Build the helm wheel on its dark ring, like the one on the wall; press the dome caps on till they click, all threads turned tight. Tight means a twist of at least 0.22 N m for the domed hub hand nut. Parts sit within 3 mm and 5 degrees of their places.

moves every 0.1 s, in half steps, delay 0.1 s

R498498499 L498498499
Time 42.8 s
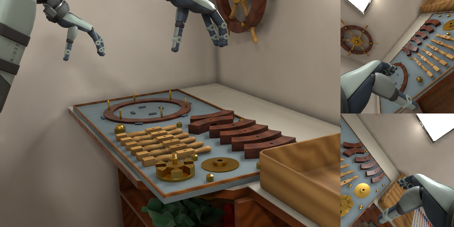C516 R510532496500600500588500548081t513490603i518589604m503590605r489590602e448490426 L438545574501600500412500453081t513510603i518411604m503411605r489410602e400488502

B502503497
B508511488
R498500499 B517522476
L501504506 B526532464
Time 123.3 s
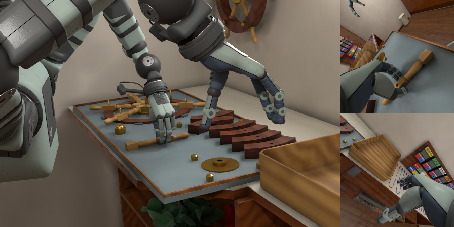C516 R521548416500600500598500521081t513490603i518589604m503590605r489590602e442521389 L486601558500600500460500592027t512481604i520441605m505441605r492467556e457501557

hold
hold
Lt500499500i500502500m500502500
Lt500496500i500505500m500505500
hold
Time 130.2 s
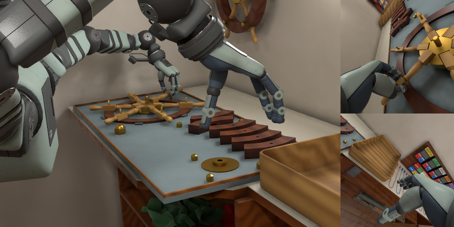C516 R521547416500600500598500521081t513490603i518589604m503590605r489590602e442521389 L490597666499600502419498559013t511475604i519449605m505449605r491464547e430544626

L497510500494502501500
L498508499
L498510496499502502500
L498508496499502502500
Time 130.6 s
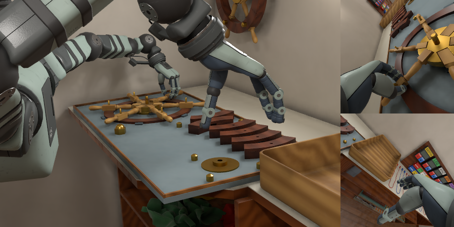C516 R521547416500600500598500521081t513490603i518589604m503590605r489590602e442521389 L490599666499600498420500560013t511475604i519449605m505449605r491464547e431546626

hold
L498500499
L498500499500500500500
hold
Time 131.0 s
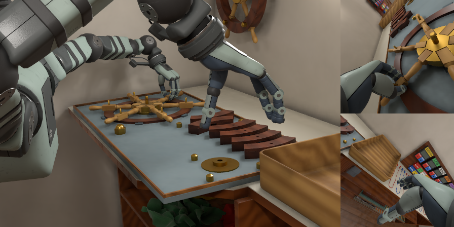C516 R521547416500600500598500521081t513490603i518589604m503590605r489590602e442521389 L490600666499600498420500560013t511475604i519449605m505449605r491464547e431547626

Lt501491498i500504499m500504498
L498502499t500499500i500501500m500501500
Lt500501500i500499500m500499500
hold
L497498497t500500499i500499500m500499500
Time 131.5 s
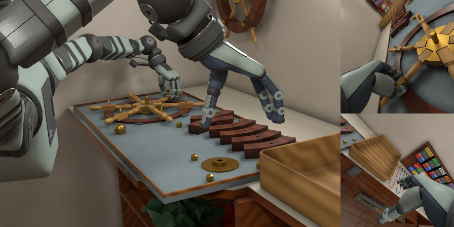C516 R521547416500600500598500521081t513490603i518589604m503590605r489590602e442521389 L490600666499600498420500560017t511477604i519448605m505448605r491464547e431547626

L497496497t500501500i500499500m500499500
L497490497t500504500i500495500m500495500
L498480499t501509500i500491500m500491500r500501503
L502464488t501511500i500488500m500488500r500501504
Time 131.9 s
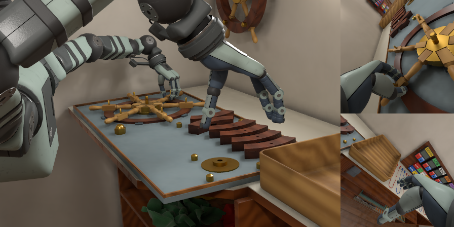C516 R521547416500600500598500521081t513490603i518589604m503590605r489590602e442521389 L490598666498600498420500560024t511480604i519444605m505443605r491464548e431547626

L508448468500502500500i500490500m500490500r500501504
L515448442501506498500r501501504
L522464411501508498500r501501504
L526482391500510500500
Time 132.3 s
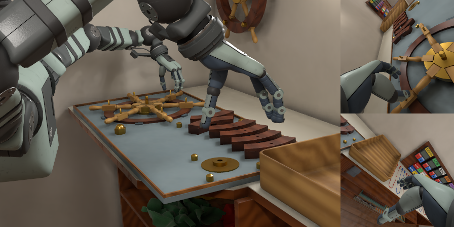C516 R521547416500600500598500521081t513490603i518589604m503590605r489590602e442521389 L494590655499600498422500563042t512488604i519434605m505434605r492466553e431534623

L527490384500510500500r500501502
L527496384500510500500
L527498387500510500500
L525498388500510500500
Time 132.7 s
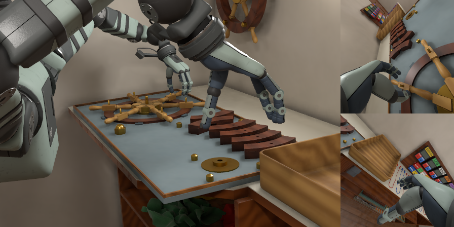C516 R521548416500600500598500521081t513490603i518589604m503590605r489590602e442521389 L500588631499600499427500568043t512489604i519434605m505434605r492466555e440516610

L527498387501510498500
L528498385501510498500
L528498385500510500500
L528498385500510500500
